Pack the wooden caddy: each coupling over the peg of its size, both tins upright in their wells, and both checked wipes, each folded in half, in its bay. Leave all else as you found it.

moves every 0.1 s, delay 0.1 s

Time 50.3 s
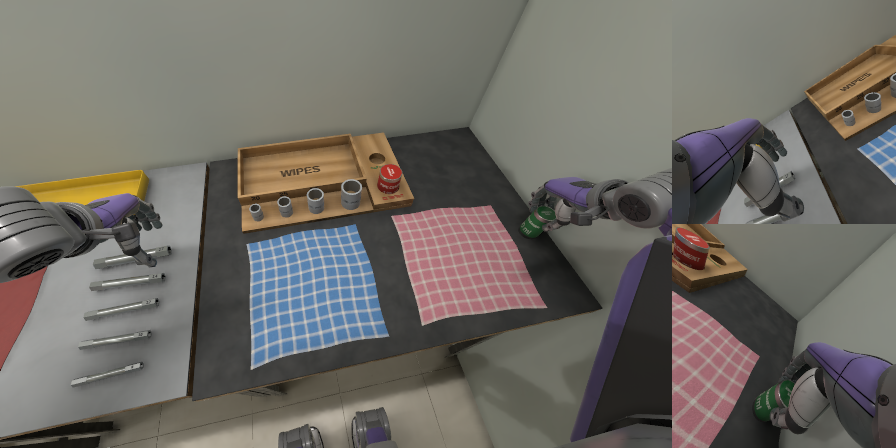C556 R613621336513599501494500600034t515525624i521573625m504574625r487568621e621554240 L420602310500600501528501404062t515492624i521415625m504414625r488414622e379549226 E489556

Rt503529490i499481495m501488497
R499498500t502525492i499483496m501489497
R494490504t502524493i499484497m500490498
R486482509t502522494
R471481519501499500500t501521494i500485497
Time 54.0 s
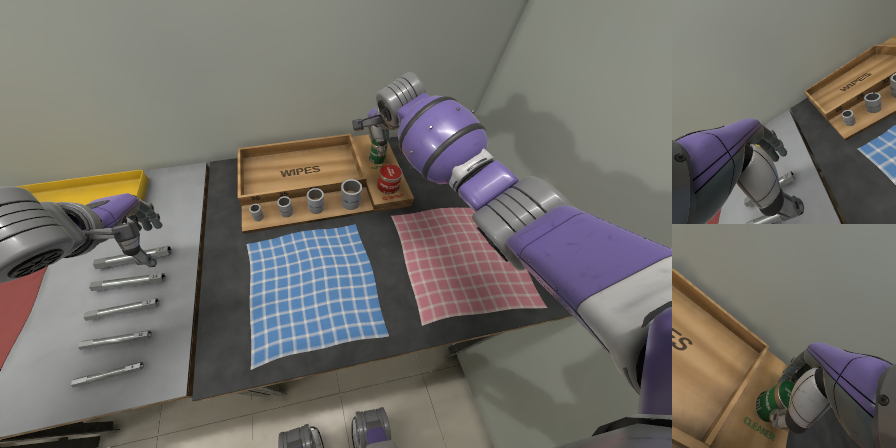C556 R528618391512599503485499599034t515523624i521573625m504573625r487568621e561572299 L420602310500600501528501404062t515492624i521415625m504414625r488414622e379549226 E489556

R500501500t501512498i499493499m501495499 L507504499t500494500i500505500m500505500r500505500
Rt500501500i500501500m500500501 L519510497
R500502500t500499500m500501500r500501500 L533518495499502500500m500505500r500505500
Rt500499500i500502500m500502500r500502500 L544523494t500491500i500505500
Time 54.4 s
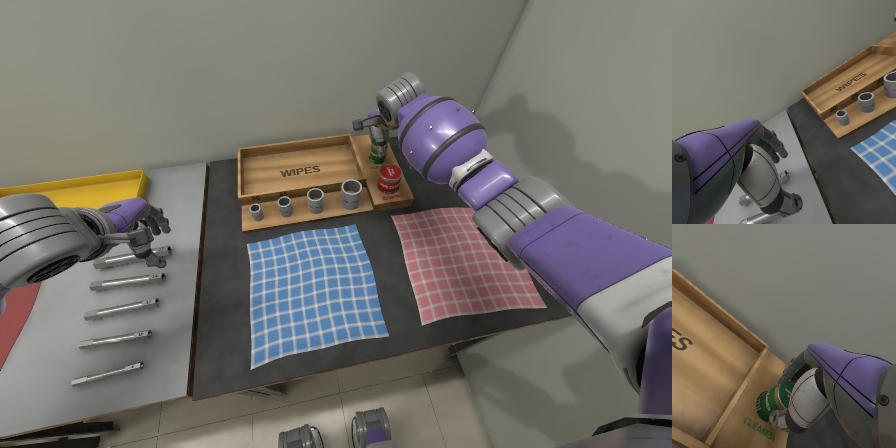C556 R528618391513599503485499599037t515522624i521574625m504574626r487568621e561572299 L425604309500600501528500404053t515487624i521419625m504419625r488418622e380551228 E489556

R500501500t500499499i500502500m500502499r500503500 L550526494500503500500t500499500i500501500
R500499500t500498500i500503500m500503500r500504500 L553528492500503500500
R500491500t500491500i500508500m500508500r500512500 L553528492500503500500
R500479500t500489500i500509500m500509500r500514500 L551527493500503500500e531534517
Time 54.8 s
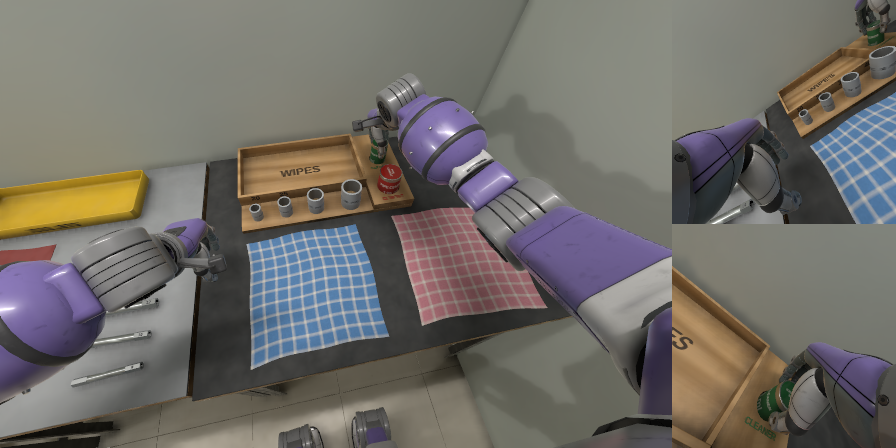C556 R528618390513599502485499599042t515519624i521577625m504577625r487572621e561572299 L445615306500600500524500403049t515485624i521421625m504420625r488420622e389566235 E489556

R499473495i500506500m500506500 L547527493500503500500e530529515
R497477484 L535524495
R495487469499499501500 L523519496500501500500
R492495456499499503500t501500501 L510509498
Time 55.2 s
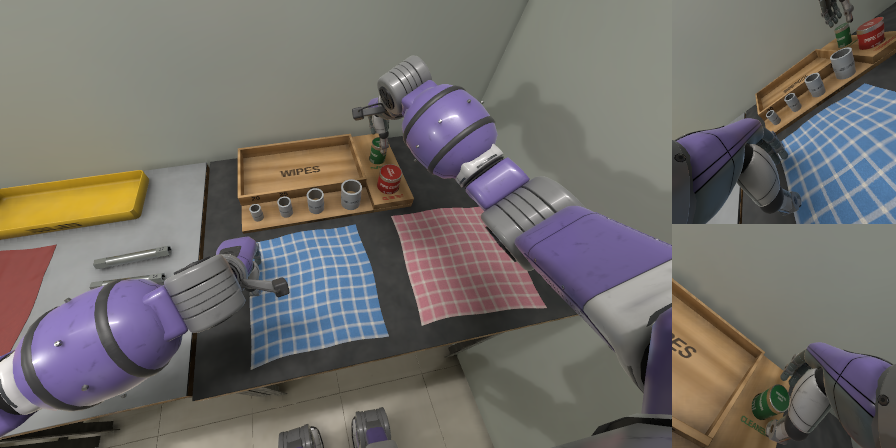C556 R527609386512599503484499599060t514509624i521584625m504584625r487585621e564572299 L462626304500600500521500402050t515485624i521421625m504420625r488420622e400578241 E489556

R490502447499499503500
R489505444499499503500e522518473
R488506443
R489507445498499502500
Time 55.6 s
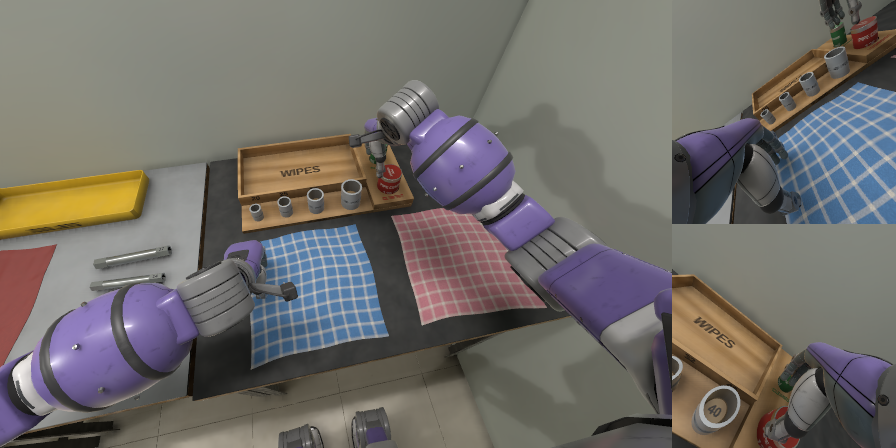C556 R523610365508600503483498598060t515510625i521584625m504584625r487585621e573580288 L463627304500600500521500402050t515485624i521421625m504420625r488420622e402580241 E489556

R489509444498499503500
R489510445498499503500 L500500500
R489513444499499503500
R489516445499499503500
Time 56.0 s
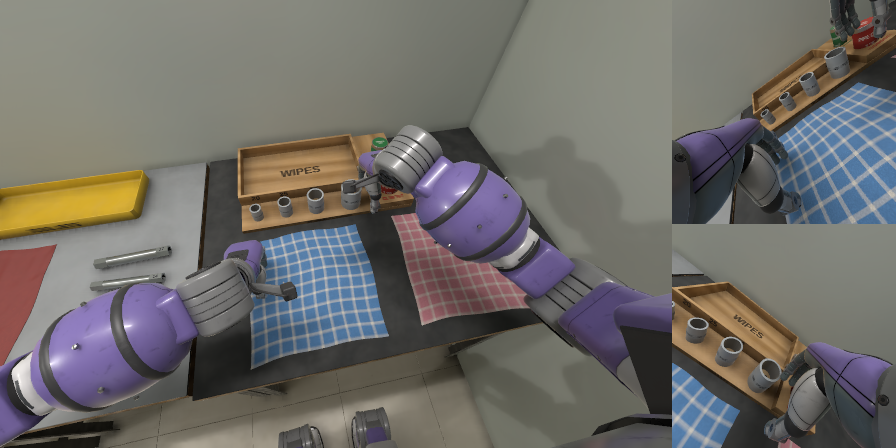C556 R519612345505600502482499598060t515510625i521584625m504584625r487585621e579586277 L463627304500600500521500402050t515485624i521421625m504420625r488420622e402580241 E489556

R490520447e510511468
R490523449498499502500
R491524456499499502500
R493523466499499502500
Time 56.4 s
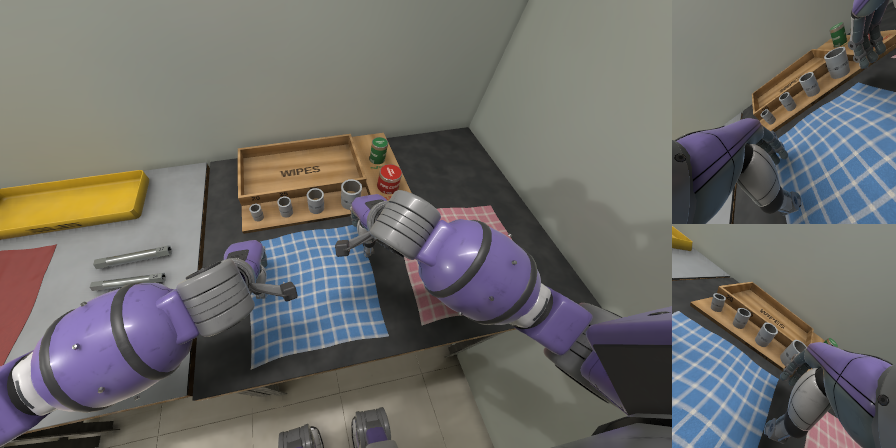C556 R514621321501600501480499598060t515510625i521584625m504584625r487585621e583591263 L463627304500600500521500402050t515485624i521421625m504420625r488420622e402580241 E489556

R496516479
R498508491
hold
hold
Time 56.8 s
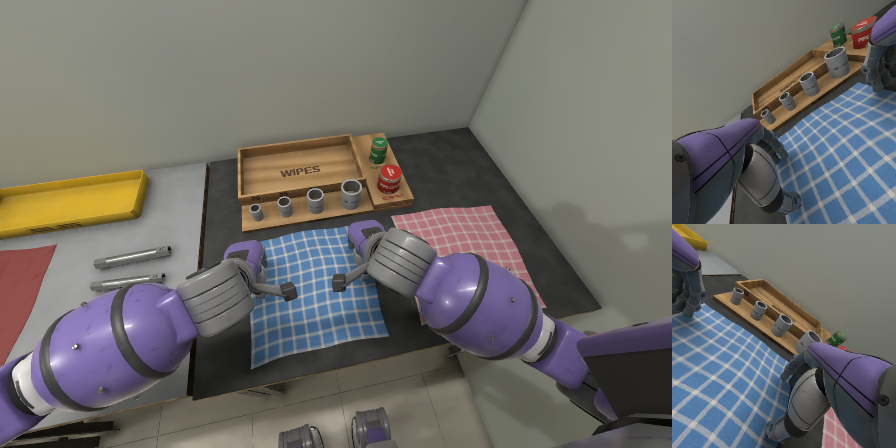C556 R512627314500600501480499598060t515510625i521584625m504584625r487585621e584593255 L463627304500600500521500402050t515485624i521421625m504420625r488420622e402580241 E489556

hold
Rt500485500i500488500m500488500r500488500
Ri502492502m499492503r497492503
Ri501492501m499492502r497492503
Ri500492501m500492502r499491502
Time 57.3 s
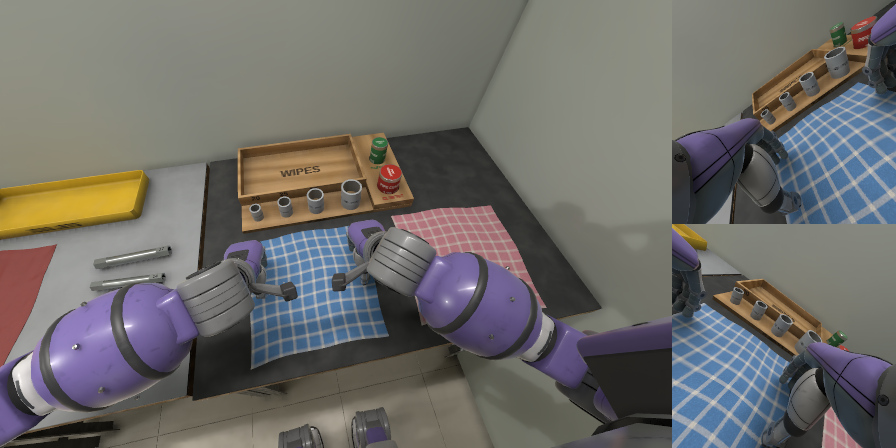C556 R512627314500600500480500598063t515498625i522576626m503577626r487577622e584593255 L463627304500600500521500402050t515485624i521421625m504420625r488420622e402580241 E489556

Rm501490500r501488500
Ri499492501m501489500r502488498
Ri499491500m501488498r502487498
Ri499489499m500488497r501490498
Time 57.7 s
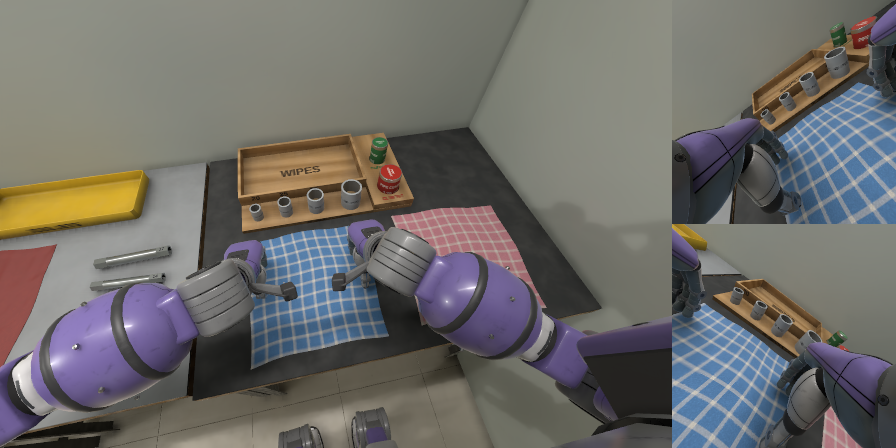C556 R512627314500600500480500598058t515495625i522568627m504566628r486565624e584593255 L463627304500600500521500402050t515485624i521421625m504420625r488420622e402580241 E489556

Ri499489498r501494499
hold
hold
Lt500509500i500507500m500507500r500507500
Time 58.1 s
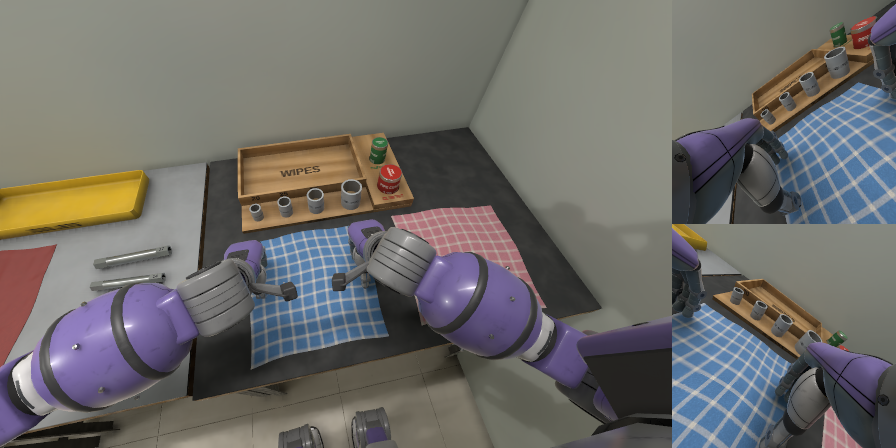C556 R512627314500600500480500598045t515495625i521555626m504555625r488555622e584593255 L463627304500600500521500402050t515485624i521421625m504420625r488420622e402580241 E489556

Lt500519500i501508501m500508502r498509502
Lt500518500i501508501m500508502r498508502
Li501508501m500508502r499509501
Li500508501m500510500r501511499
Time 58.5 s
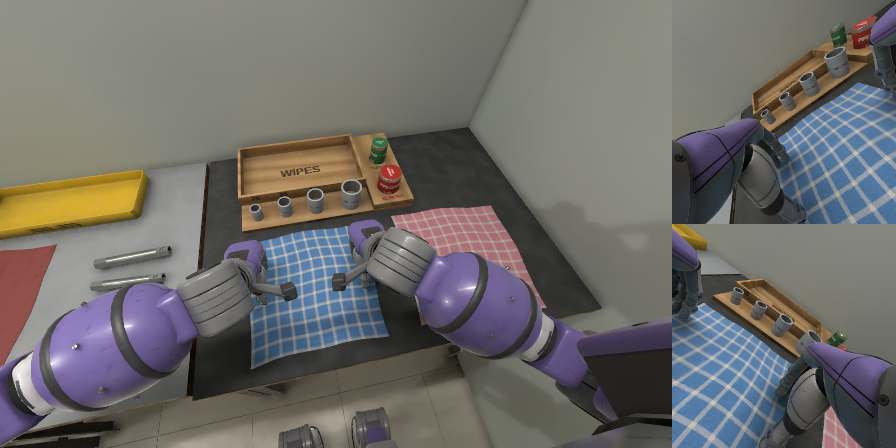C556 R512627314500600500480500598044t515495625i521554626m504554625r488555622e584593255 L463627304500600500521500402056t515498625i522427626m504427627r486427623e402580241 E489556

Li500508500m500511499r501512499
Li499509499m500512497r501511498
Li499510498
Li499507499
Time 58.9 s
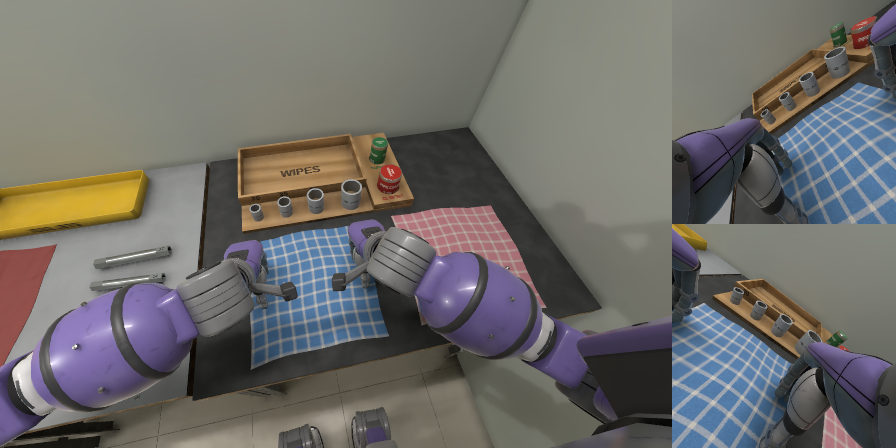C556 R512627314500600500480500598044t515495625i521554626m504554625r488555622e584593255 L463627304500600500521500402051t515505624i522439627m504441626r487442623e402580241 E489556

hold
hold
R498509500 L500509501500501500500
R497518500500501500500 L500517502
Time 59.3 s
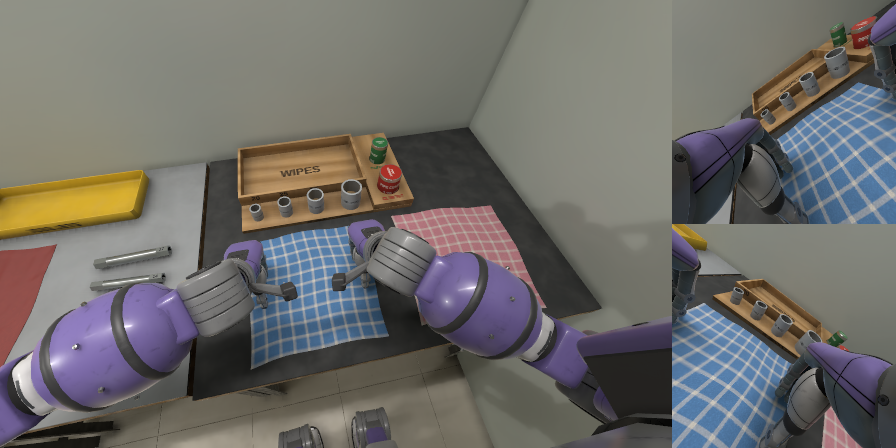C556 R512627314500600500480500598044t515495625i521554626m504554625r488555622e584593255 L463627304500600500521500402045t515505624i521445626m504445625r487445622e402580241 E489556

R497521499 L500521501501501501500
R498518499 L500518500
R500511500 L500511500
hold
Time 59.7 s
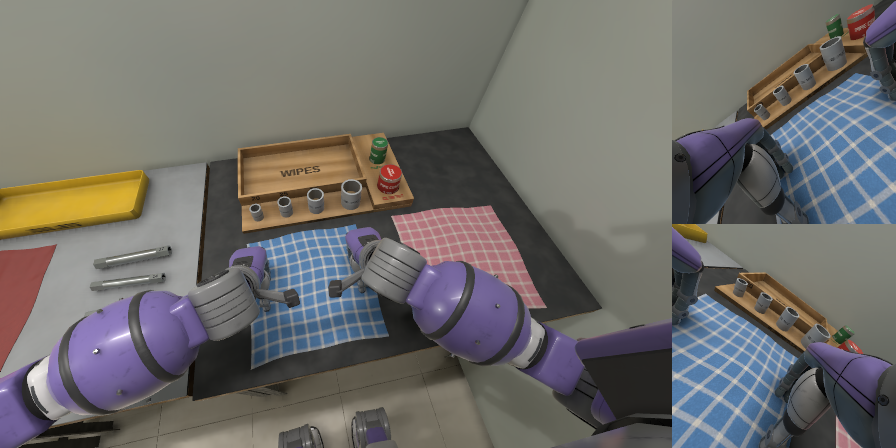C556 R511634314500600501481499598044t515494625i520553625m504554625r488555622e582594253 L463634305499600501519501402045t515505624i521447625m504445625r487445621e403582240 E489556

hold
Lt500490500
Lt500474501
Lt499464501
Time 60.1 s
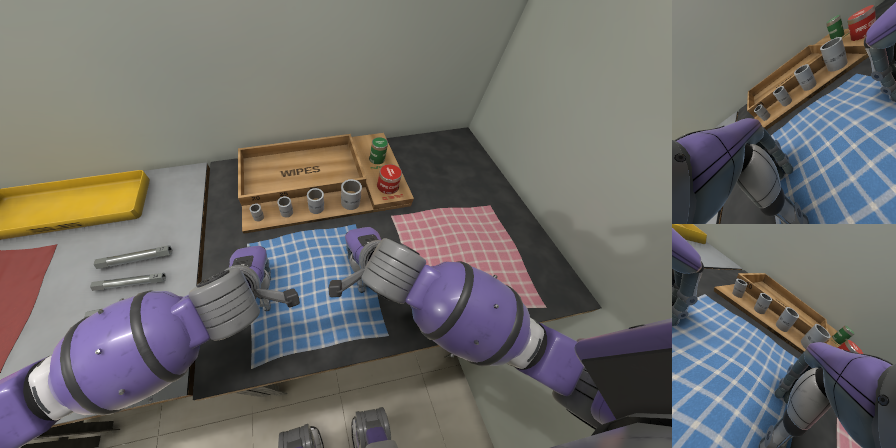C556 R511634314500600501481499598044t515494624i520553625m504553625r488555622e582594253 L463634305499600502520502402045t515506624i521447625m504446625r487445621e403582240 E489556

Lt499468500
Lt500469499
L499507502500500500500t501468497
Lt502468497
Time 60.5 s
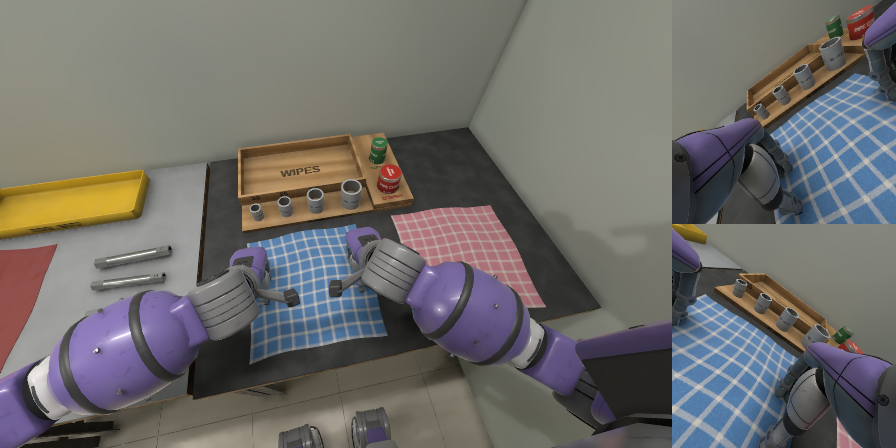C556 R511634314499600501481499598044t515494625i520553625m504554625r488555622e582594254 L463634304500600500520500402030t514490626i521444626m504446625r487445621e403582240 E489556

Lt503463493
Lt502460490
L498507503t502459488
Lt503461484
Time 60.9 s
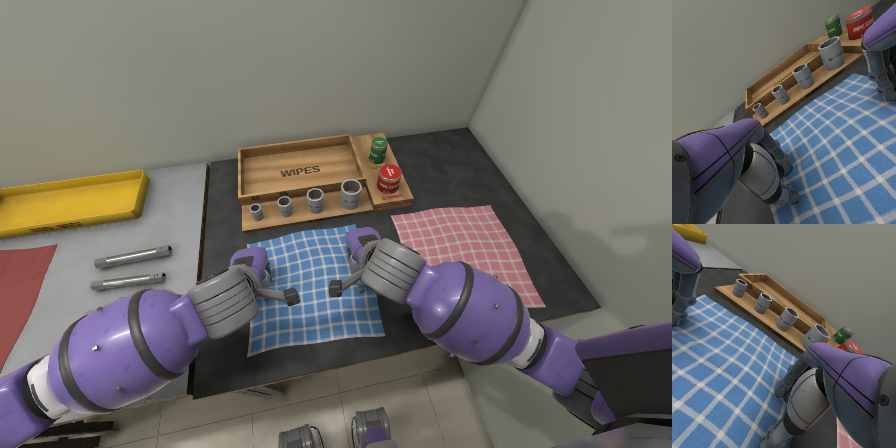C556 R511634315499600501481499598044t515494625i520553625m504554625r488555622e582594254 L464633304501600499519499402014t513474626i521444626m504446625r487445621e403582240 E489556

Lt504478491
Rt500503500 Lt504488497
Rt499516500 Lt504494499
Rt499529501 Lt503495499
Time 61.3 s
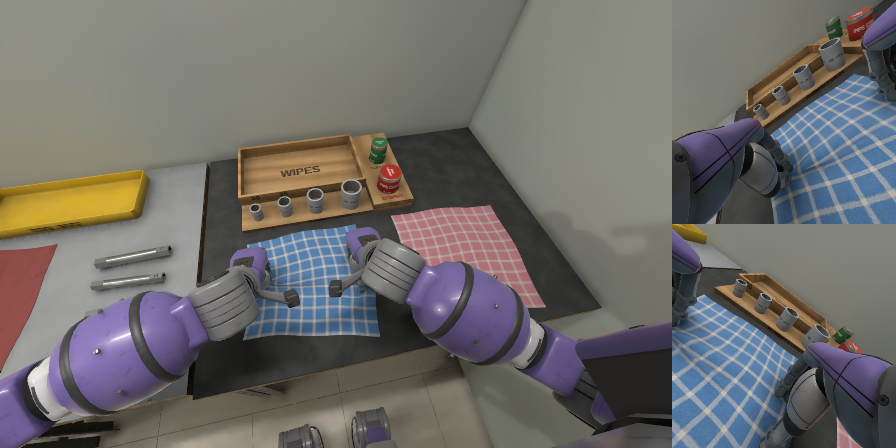C556 R511634314499600501481499598044t515494625i520553625m504554625r488555622e582594254 L464634304500600501519501402000t513457622i521445626m503443625r487445621e403582240 E489556

Rt499536500
Rt500532499 Lt503495499
R500507501t501532497
Rt502533496
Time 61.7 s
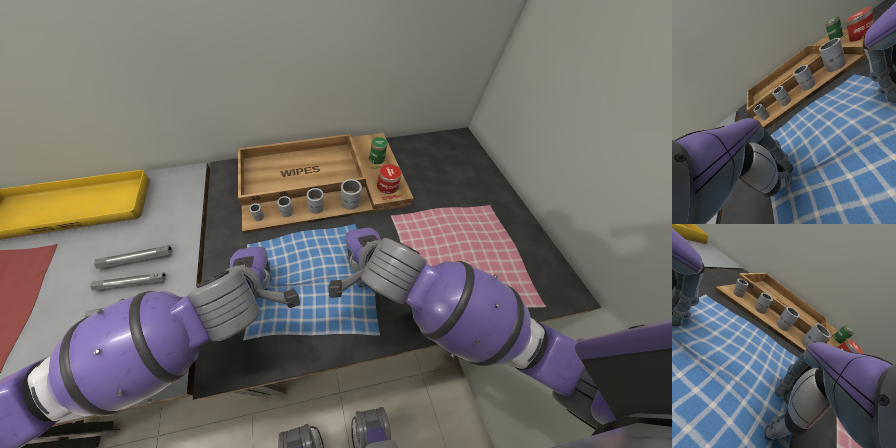C556 R511634314500600500481500598030t514510626i520556626m504554625r488555622e582594254 L463634305500600501519501402000t514458623i521445626m503444625r487445621e403582240 E489556

Rt503531496
Rt503530496
Rt504530495
hold
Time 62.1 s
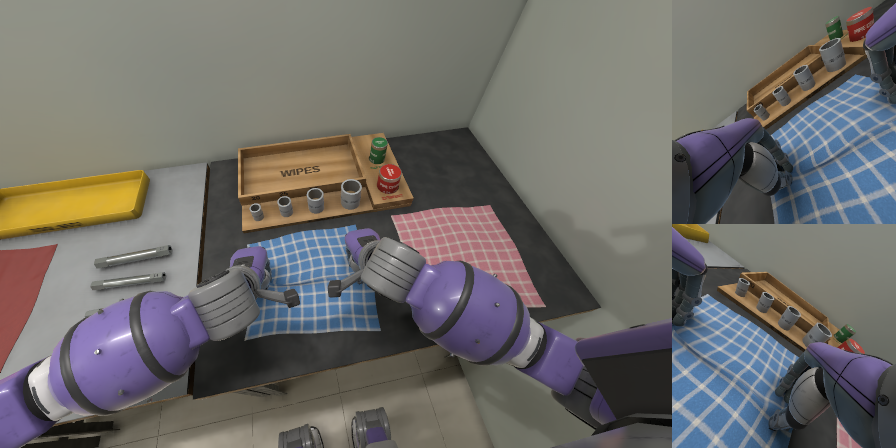C556 R511633313500600499480501598022t513518627i521555626m504554625r488555622e582594254 L463634305500600502519502402000t514458623i521445626m503444625r487445621e403582240 E489556

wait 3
R501507506
hold
hold
R501506505
hold
hold
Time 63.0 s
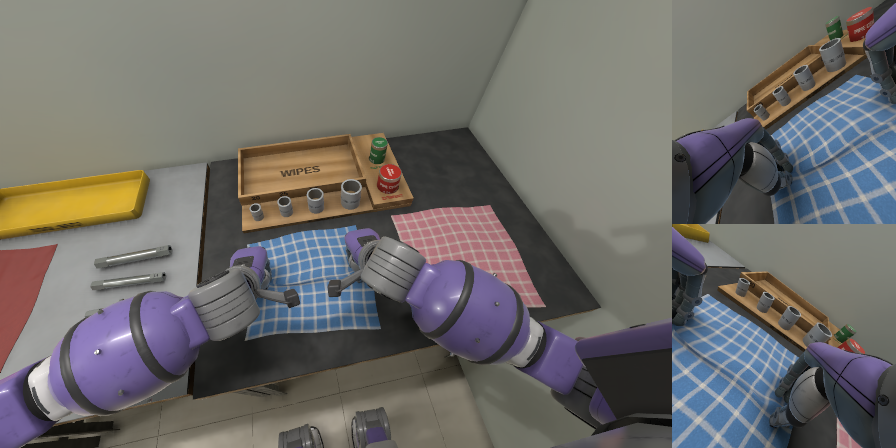C556 R511633313500600498480502598019t513521627i521554626m504554625r488555622e582594254 L463634305500600502519502402000t514458623i521445626m503444625r487445621e403582240 E489556

hold
hold
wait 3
R501505505
hold
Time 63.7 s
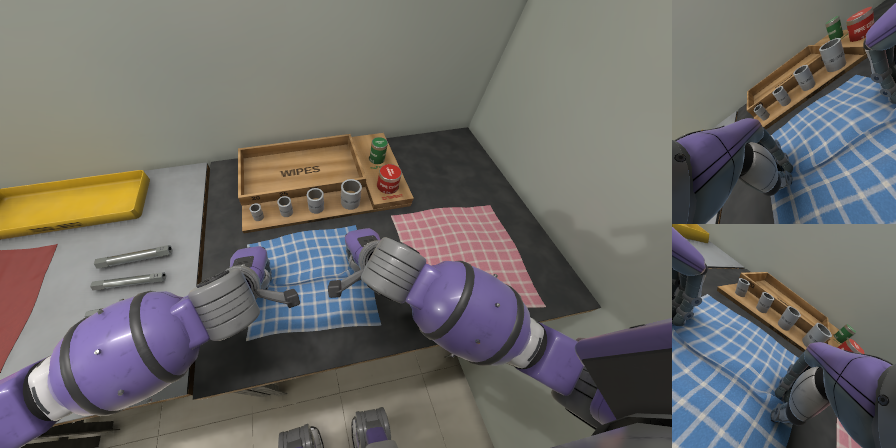C556 R511633313500600499480501598013t514526626i521554626m504554625r488555622e582594254 L463634305500600502519501402000t514458623i521445626m503444625r487445621e403582240 E489556

hold
hold
hold
R501491502 L499493501
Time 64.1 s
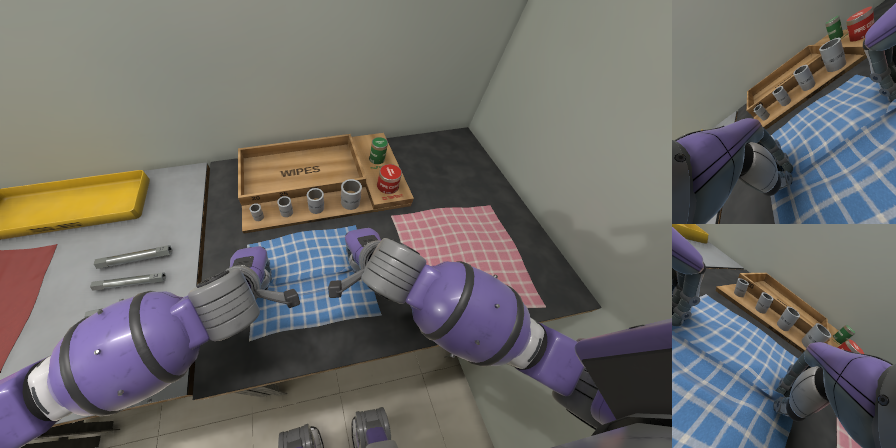C556 R511634314500600500480500598001t515538624i521553625m504554625r488555622e582594254 L463634305500600501519501402000t514458623i521445625m503445625r487445621e403582240 E489556

R501479502e502497508 L499480501e496493507
R500470502e501496511 L499470502
R500472500e499497510 L500470499
R500483499e499499506 L500481499
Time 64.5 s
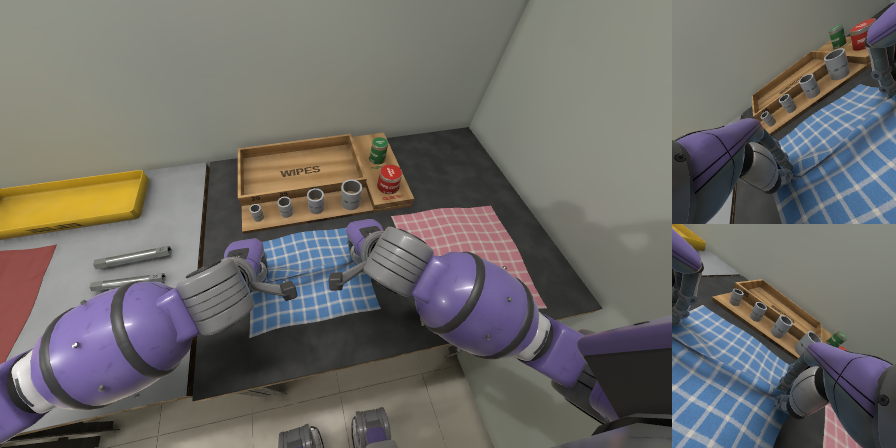C556 R511625314500600501481499598000t516542623i521556626m504554625r488555622e583593256 L463625304500600501520501402000t516455623i521445626m503445625r487445621e402580241 E489556

hold
R500500500
hold
hold
R499488506503500501500 L499488506503500501500
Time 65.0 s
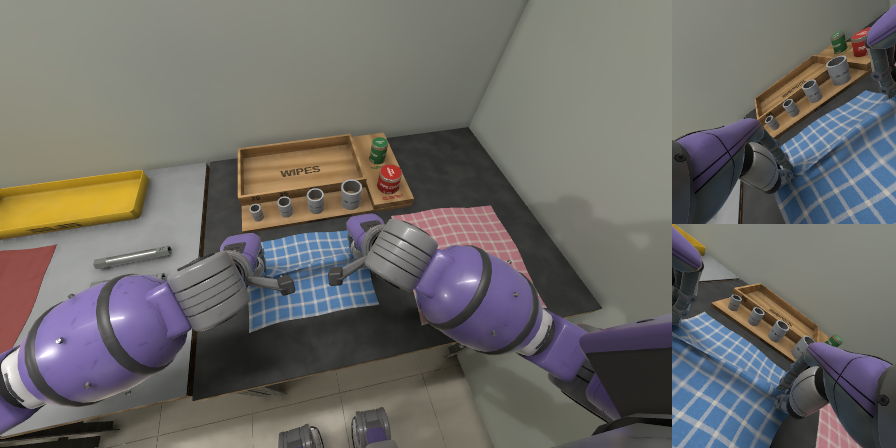C556 R511622314500600501481499598000t516542623i521557626m504554625r488555622e582593257 L463622304500600501520501402000t516455622i521445626m503445625r487445621e402579243 E489556

R498475513505500501500 L498475513505500501500
R496463521508500502500 L497463521508500502500
R496459525509500502500 L496459525509500502500
R496455530510500502500 L496455530510500502500e500487521
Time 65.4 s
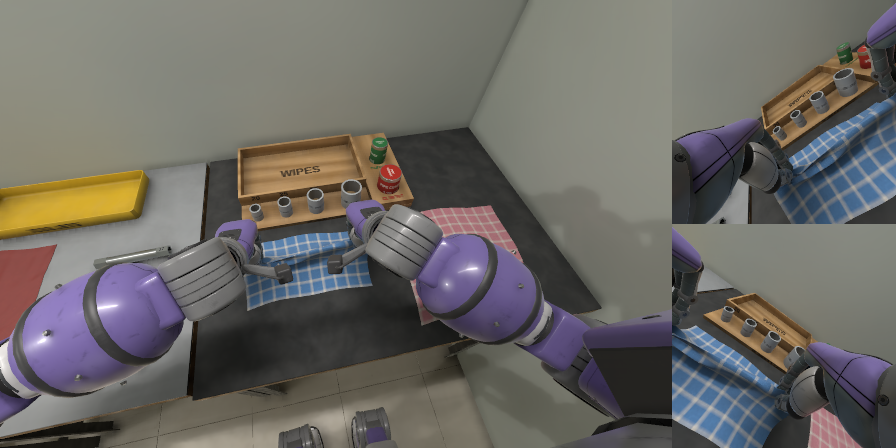C556 R510613318498600507481493598000t516542623i521557626m504554625r488555622e581592261 L462613309498600507520507402000t516455622i521445626m503445625r487445621e402577246 E489556

R496457533510500502500 L496457533510500502500e500486523
R495461537510500502500 L496461537510500502500
R495467539509500502500 L495467539509500502500
R495471544509500502500e491488527 L494472544509500502500
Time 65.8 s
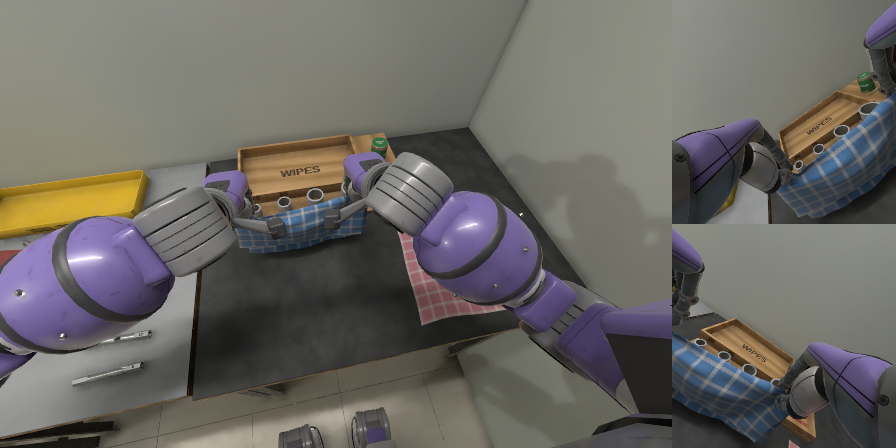C556 R508596332496598521481479596000t516542623i521557626m504554625r488555622e576590272 L461596323495598521519521404000t516455622i521445626m503445625r487445621e402572255 E489556

R494479548508500501500e491487525 L494479548508500502500
R493487552508500501500e489489522 L493486552508500501500
R492492554508500502500e487490519 L493491554507500501500
R493497552507500502500e487491517 L492498552506500501500
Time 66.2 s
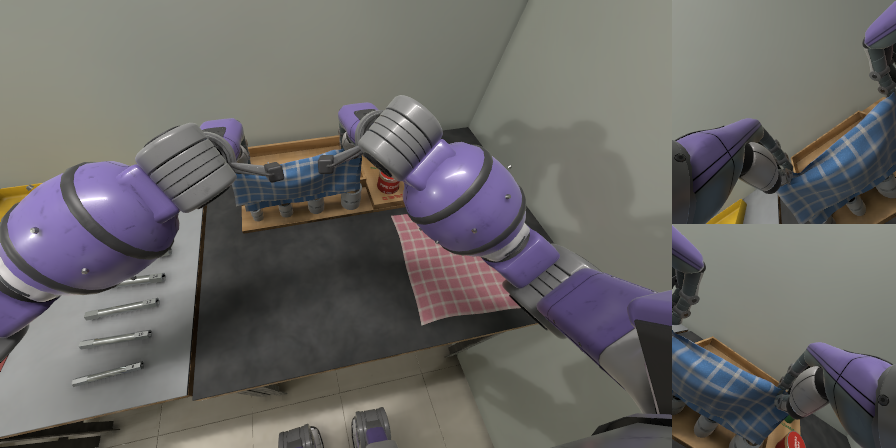C556 R506586352494595532481468593000t516542623i521557626m504554625r488555622e572585283 L458586343493594532518533407000t516455622i521444626m503445625r487445621e405568263 E489556

R493498554506500502500e485490518 L492499554507501501500
R492503555506500501500e483490518 L492503555506501501500
R491507553505500501500 L491507553505500501500
R491512552504500501500 L491512552504500500500
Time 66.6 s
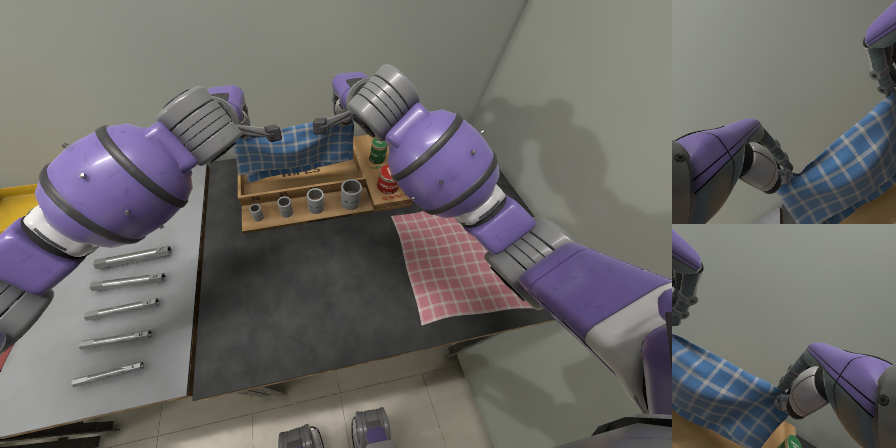C556 R503585374492592539482460590000t516542623i521557626m504554625r488555622e566580290 L455585365492592539517540410000t516455622i521444626m503445625r487445621e411565271 E489556

R491517550 L491516551503500500500e523493520
R491524549 L491523550e527492521
R491528544501500500500 L491528545
R494532529 L494532528
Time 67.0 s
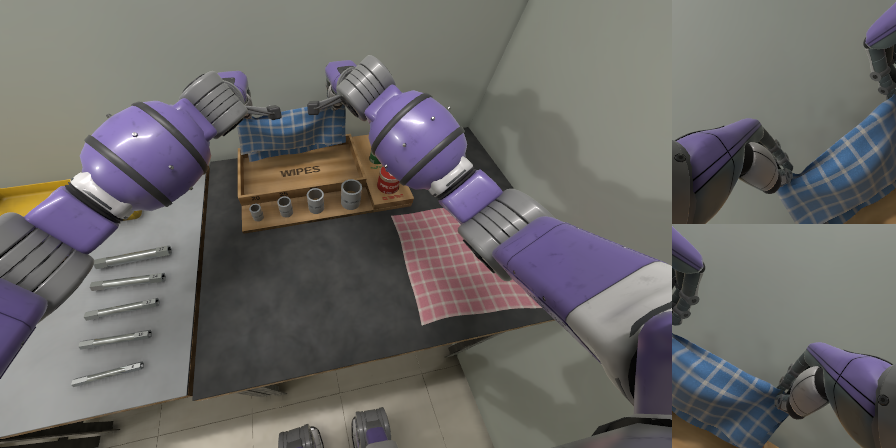C556 R499591396491590542483457589000t516542623i521557626m504554625r488555622e556575298 L451591386491590542517543411000t516455622i521444626m503445625r487445621e421562279 E489556

R497531514 L497530514
R499521503 L499521503
R500508500 L500508500
hold
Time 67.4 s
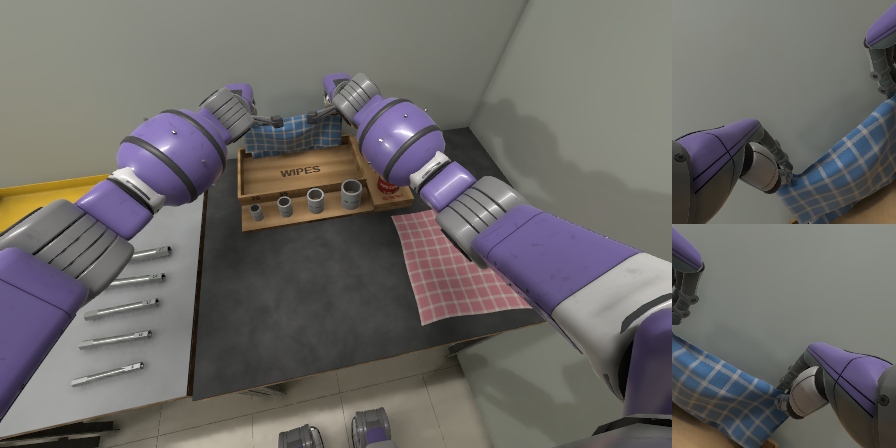C556 R498602404492590542482457589000t516542623i521557626m504554625r488555622e549573300 L450602394491590542517543411000t516455622i521444626m503445625r487445621e429563282 E489556

hold
hold
hold
hold
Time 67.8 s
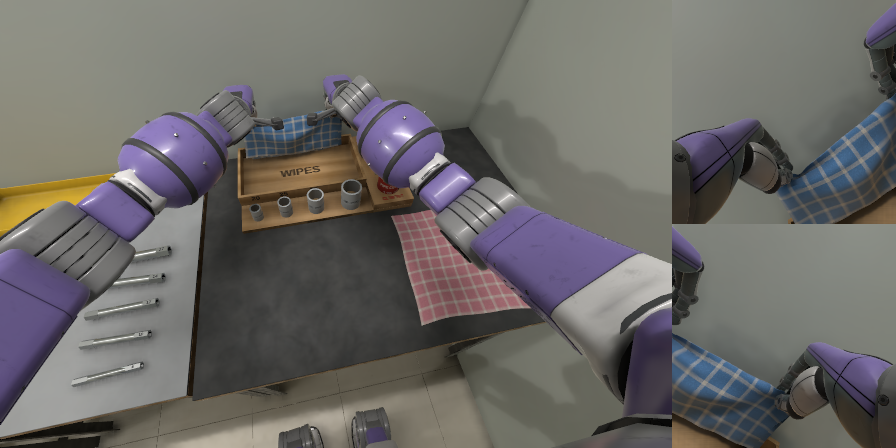C556 R498602404492590542483457588000t516542623i521557626m504554625r488555622e549573300 L450602394491590543517543412000t516455622i521444626m503445625r487445621e429563282 E489556

hold
L500501500
hold
R501505494 L501504494
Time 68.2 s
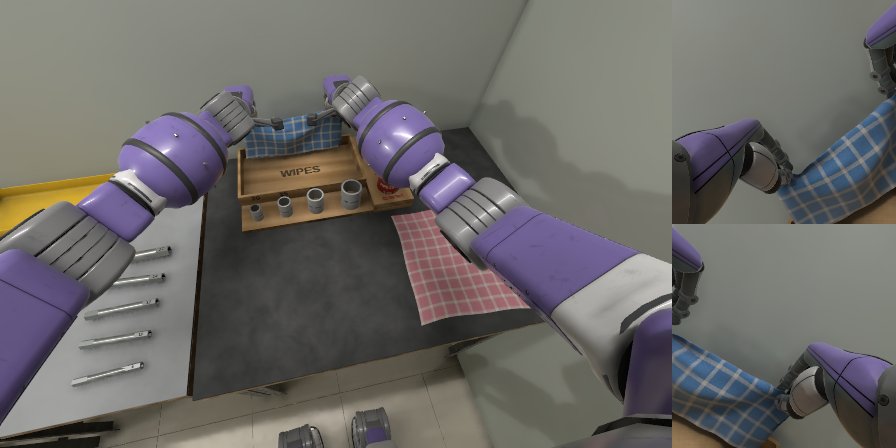C556 R497602404492590542483457588000t516542623i521557626m504554625r488555622e549573300 L450602394491590543517543412000t516455622i521444626m503445625r487445621e429564282 E489556

R503511485 L503510486
R506519475 L504519476
R507525469498500500500 L507525468498500499500
R507530466496500499500 L507530465496500499500e487517480
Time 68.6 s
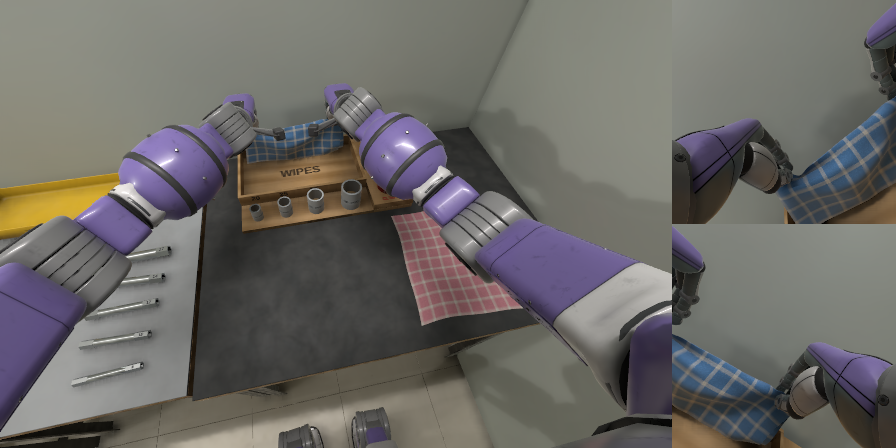C556 R498605400492590542483457588000t516542623i521557626m504554625r488555622e552578295 L450605390491590543517543412000t516455622i521444626m503445625r487445621e426568279 E489556

R506532467494500499500 L507533466494500499500
R506535470491500498500e512510486 L506536470490500498500
R505536477487500498500 L505536477487500497500
R504531485487500497500 L503530486487500498500
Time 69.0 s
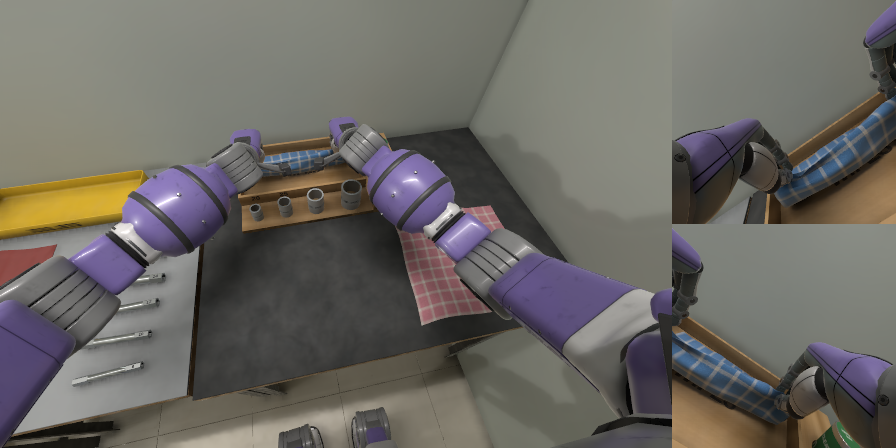C556 R501617386492593537482462591000t516542623i521557626m504554625r488555622e557585287 L453618377492593537518538409000t516455622i521444626m503445625r487445621e422574271 E489556

R501522493489500498500 L502522493489500498500
R499511498493500498500 L500510498493500498500
R500504500496500499500 L500504500496500499500
L500501500
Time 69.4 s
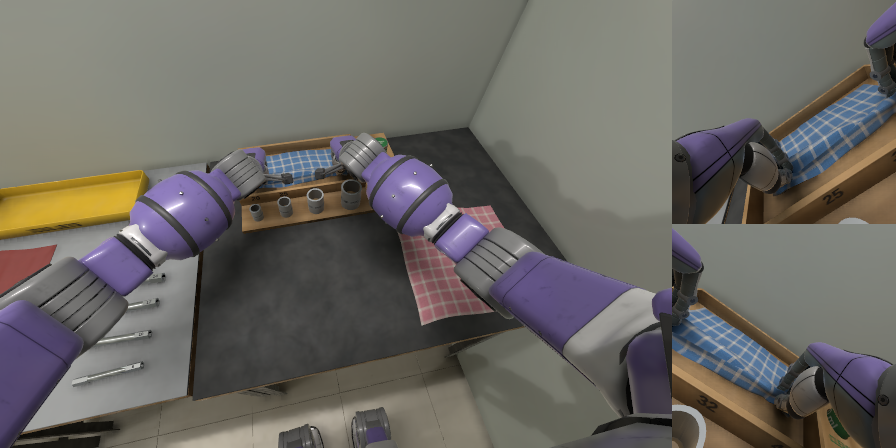C556 R502629380496598521481479596000t516543623i521557626m504554625r488555622e556585288 L454629371496598521519521404000t516455622i521444626m503445625r487445621e424575272 E489556

hold
Rt500499500i500498499m500501500r500501500 Lt499503501i500501499m501500500r500499500
Rt499488501i500504498m500507500r500506500 Lt499515502i500495499m501494500r500493500
R500499500t499481501i500511498m500512500r500509499 L500499500t499523502i500489500m501486500r500488500
